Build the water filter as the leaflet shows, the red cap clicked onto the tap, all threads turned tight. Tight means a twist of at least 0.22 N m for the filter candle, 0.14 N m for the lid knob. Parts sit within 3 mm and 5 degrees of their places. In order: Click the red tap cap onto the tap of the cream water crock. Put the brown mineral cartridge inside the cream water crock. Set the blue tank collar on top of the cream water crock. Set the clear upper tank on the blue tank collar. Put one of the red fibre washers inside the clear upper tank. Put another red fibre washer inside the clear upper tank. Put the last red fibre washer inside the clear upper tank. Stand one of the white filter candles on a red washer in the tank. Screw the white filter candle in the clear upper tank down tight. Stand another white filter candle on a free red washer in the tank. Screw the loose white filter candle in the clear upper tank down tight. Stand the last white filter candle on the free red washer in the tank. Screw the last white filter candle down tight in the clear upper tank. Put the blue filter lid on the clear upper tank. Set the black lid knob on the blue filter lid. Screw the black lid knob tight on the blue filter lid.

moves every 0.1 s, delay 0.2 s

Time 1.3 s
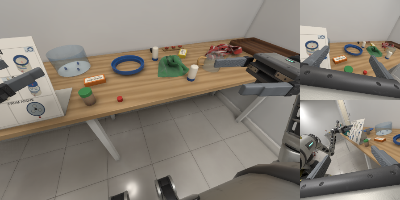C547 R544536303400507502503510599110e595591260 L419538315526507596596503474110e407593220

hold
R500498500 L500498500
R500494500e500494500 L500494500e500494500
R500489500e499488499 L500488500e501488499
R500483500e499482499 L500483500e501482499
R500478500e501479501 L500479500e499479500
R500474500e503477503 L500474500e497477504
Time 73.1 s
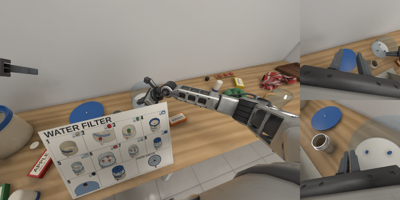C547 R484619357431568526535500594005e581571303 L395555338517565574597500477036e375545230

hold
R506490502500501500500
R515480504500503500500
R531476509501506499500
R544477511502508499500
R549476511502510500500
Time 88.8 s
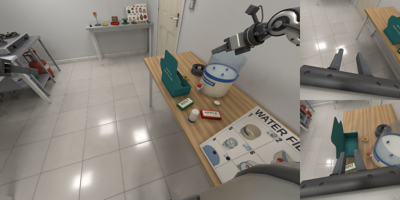C547 R576555377466566567589500545022e623530274 L395555338517565574597500477036e375545230

B448500504
B444499504
B440499505
B437500505
B435500505
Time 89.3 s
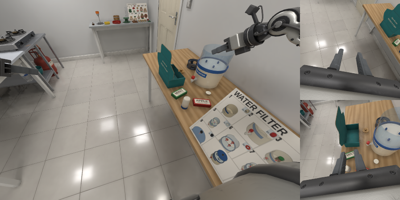C547 R576555377466566568589500545022e622530277 L395555338517565574597500477036e374545234

B433500505
B430500505
B429500506
B428499506
B427499506
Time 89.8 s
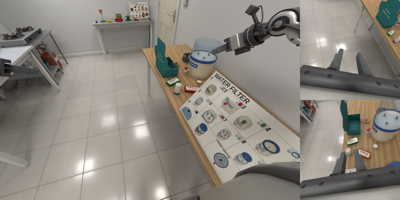C547 R576555377466566567589500545022e622530278 L395555338517565574597500477036e374545234

B426500505
B427500505
B428499506
B429499506
B430500505
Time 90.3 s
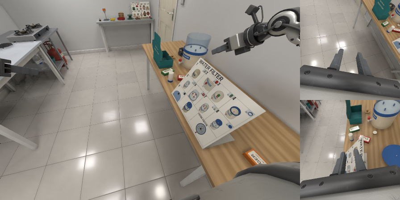C547 R576555377466566568589500545022e622531278 L395555338517565574597500477036e374545235

B431500505
B433500505
B436500505
B440500505
B443499505
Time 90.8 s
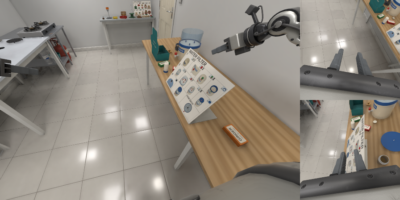C547 R576555377466566568589500545022e622531278 L395555338517565574597500477036e374545234

B446499504
B450500504
B455500504
B459500503
B464500502
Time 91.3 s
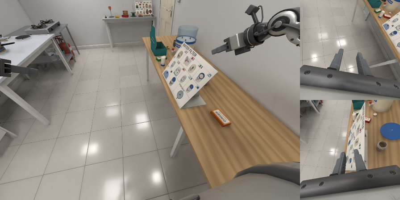C547 R576555377466565568589500545022e622531277 L395555338517565574597501477036e374545233

B469500502
B474500502
B479500502
B485500501
B490500501
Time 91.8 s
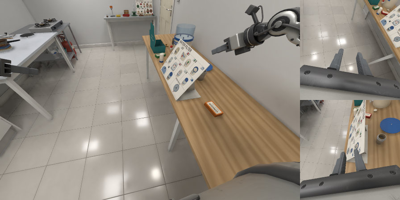C547 R576555377466566568589500545022e622531276 L395555338517565574597500477036e375545232

hold
B499500495
B498500484
B496500471
R502499498 L502499500 B495500459
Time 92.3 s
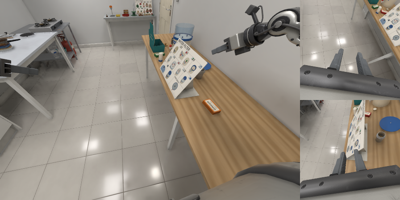C547 R576555377466566568589500545022e623530275 L395555338517565574597500477036e375545229

B493500449
R501501500 B492500440
L501500500 B491501433
B491501428
R501500500 B491501425
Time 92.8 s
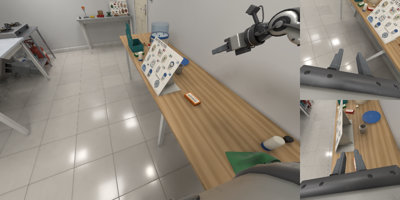C547 R576555377466566568589500545022e621530278 L395555338517565574597500477036e375545228

R501500500500501500500 B491501425
B491500428
B492500433
B493501440
R499500500 B494501449
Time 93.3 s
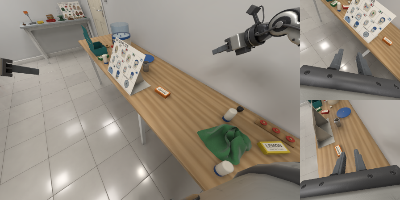C547 R577555377467565568590500544022e621530278 L396555338517565574597500477036e375545228

R498499500 B495500460
L499500499 B496500472
R499500501 B498500484
R498500501500499500500 L498500499
hold
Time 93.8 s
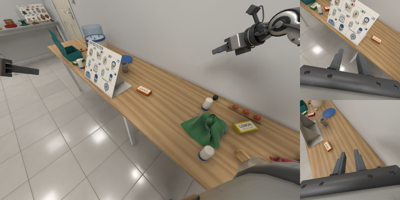C547 R576555377467565568590500544022e622530275 L395555338517565574597501477036e375545230

hold
hold
hold
hold
R513498497498504499500
R529496494497508499500
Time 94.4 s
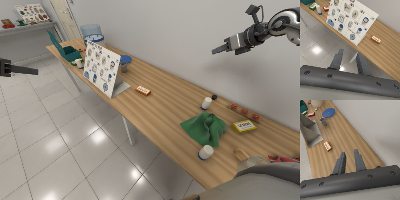C547 R576555377466565568589500545022e623530274 L395555338517565574597500477036e375545230

R542496491496512499500
R549500489494515498507
R550511489493516498500
R548522489493516499509
R545529490493516500500
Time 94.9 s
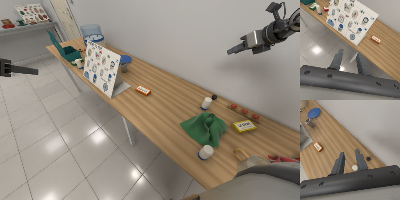C547 R596555373481571568597501526029e625525268 L395555338517565574597500477036e375545230

R543532490494515500507
R542535490494515499500
R541536490493516499504
R537538490493516500500
R534541491493515501503
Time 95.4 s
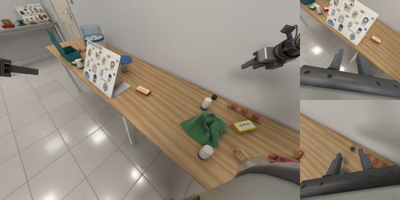C547 R620572367501580561600501496048e625519262 L395555338517565574597500477036e375545230

R532543491494515501500
R529545492494516502500
R525546493494516502500
R521548493494515502500
R519549493494515502500
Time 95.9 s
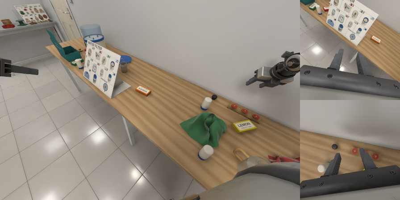C547 R636592363514586549595502470051e625524267 L395555338517565574597500477036e375545230

R519549494494515503500
R518550494494515503500
R517548494494515502500
R514541495495513502500
R511531496497510502500
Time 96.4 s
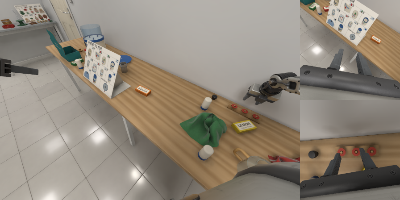C547 R648622359521592532581501441051e621539277 L395555338517565574597500477036e375545230

R506516498498505500500
R502504499
R500499500500500500500
hold
R500500500
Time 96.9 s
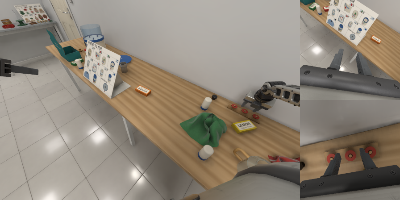C547 R652633357523594525573500432051e616550283 L395555338517565574597500477036e375545230

R500501500
R498507499
R496513499
R497514500
R499511500
R500506500
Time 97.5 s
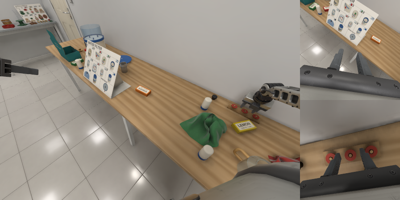C547 R651636357523594525573500432051e615551283 L395555338517565574597500477036e375545230

R500502500
hold
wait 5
R499500500
R499500500500500500460
R500500500500500500460
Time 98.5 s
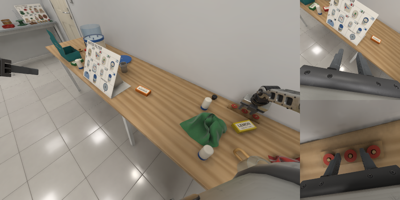C547 R651639357523594525573500432051e614554284 L395555338517565574597500477036e375545230

R500500500500500500460
R500500500500500500490
R500500500500500500490
R500500500500500500490
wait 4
R499486500500499500500
R497471501501497499500
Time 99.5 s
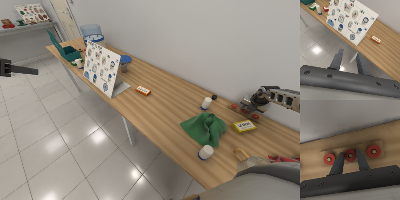C547 R650639357523594525573500432033e614553284 L395555338517565574597500477036e375545230

R492458503503492498500
R485452505505487498500
R482448506506485498500
R481448507506484497500
R480448508506484497500
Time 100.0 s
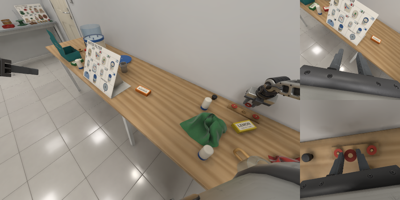C547 R647623358522592532581501441033e621540277 L395555338517565574597500477036e375545230

R479449507506484498500
R477450507506484498500e504477483
R475451508507483498500e503483485
R471453509507483499500e502487487
R467455510507484499500e501491491
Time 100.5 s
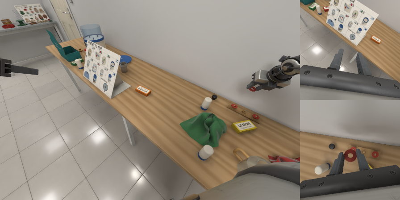C547 R635594362515586548595501468033e625524267 L395555338517565574597500477036e375545230

R464458511507484499500e501496494
R461461511507484500500
R458463511507484500500
R457466511506484500500
R455467512507484501500
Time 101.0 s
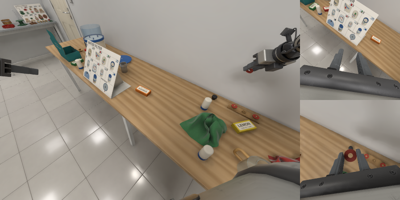C547 R617570368500579562600501499033e626520262 L395555338517565574597500477036e375545230

R453471512507483501500
R450482512507483502500
R448494512507484502500
R454502511506487502500
R465504509504490502500
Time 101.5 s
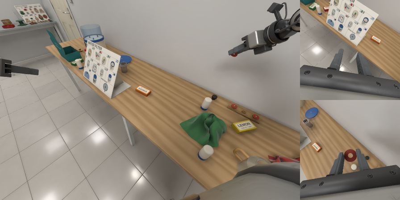C547 R591554374478571568595500530033e625525268 L395555338517565574597500477036e375545230

R481503505502494501500
R494501501
hold
hold
hold
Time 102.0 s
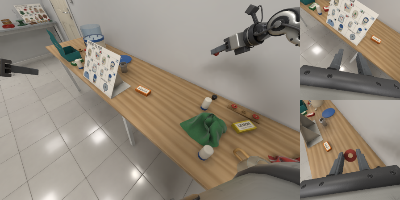C547 R576555378466566568589500545033e623531275 L395555338517565574597500477036e375545230

hold
R501501500
hold
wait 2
B500500498
B499500493
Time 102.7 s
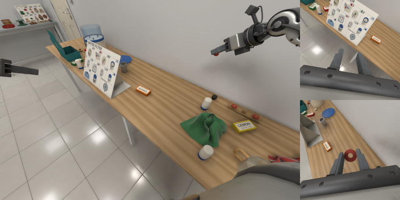C547 R576555378466566568590500545033e623531275 L395555338517565574597500477036e375545230

B499500485
B498500476
R501500500 B497500467
R501500499 L501500501 B496500459
B496500453
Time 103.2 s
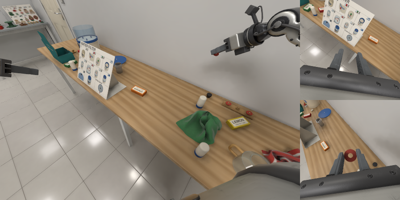C547 R576555378467566568590500544033e622531276 L395555338517565574597500477036e375545229

B495500447
R501500500 B495501440
L501499500 B494501434
B494500430
B494500426
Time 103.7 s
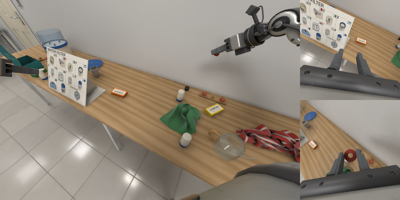C547 R577555377466566568590500545033e621530278 L395555338517565574597500477036e375545228

B494501423
R500500500 B493501421
B493500419
B493500418
L501500500 B493500418
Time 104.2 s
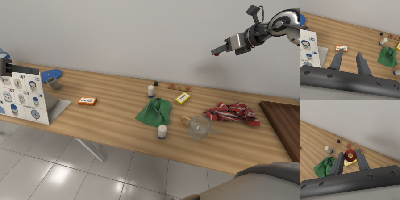C547 R577555377466566568590500545033e621530278 L396555338517565574597500477036e375545227

R500500499 B493501420
B493501422
B493501425
B493500428
B494500432
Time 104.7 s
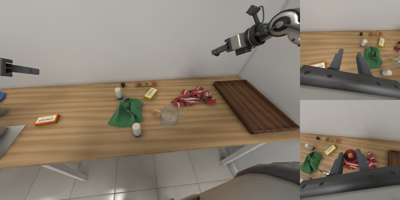C547 R577555377466565568590500545033e621530278 L396555338517565574597500477036e375545227

R500500501 B495500438
R499500501 L499500500 B495500444
B496500450
B496500456
R499500500 L499500499 B497500464
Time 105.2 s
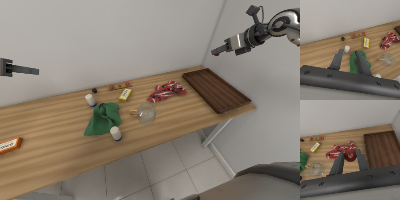C547 R577556377466566568590500545033e622530277 L396555338517565574597500477036e375545228

B498500472
B498501480
R499500501 B499500488
L499500499 B500500495
R499500501 B501500493
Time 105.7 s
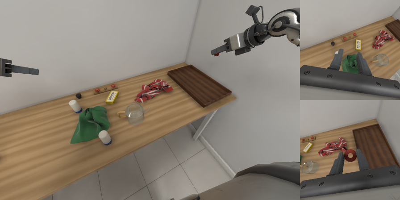C547 R576556377466566568590500545033e622530275 L395555338517565574597500477036e375545230

B502500484
B504500472
R502500500 L502500501 B506500462
B508500453
R501501500 B509499445
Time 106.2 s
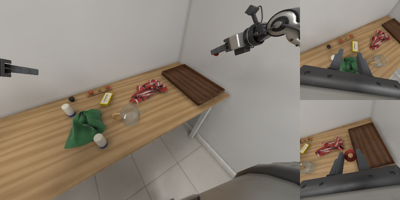C547 R576555378467566568590500544033e622531276 L395555338517565574597500477036e375545228

R501501499 L500500501 B510499437
L501499501 B511499431
B512500427
R500500500 B512499424
B512499422
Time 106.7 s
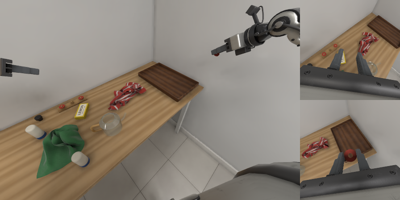C547 R577555377466566568590500545033e621530277 L396555338517565574597500477036e375545226

L501500500 B512499422
B512499423
B512499426
B511499430
B510500435
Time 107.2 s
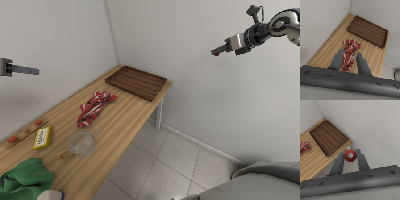C547 R577555377466566568590500545033e621530277 L396555338517565574597500477036e375545227

B509500442
L499500499 B508500450
B506499459
R499500501 B505499469
L499499499 B503500479
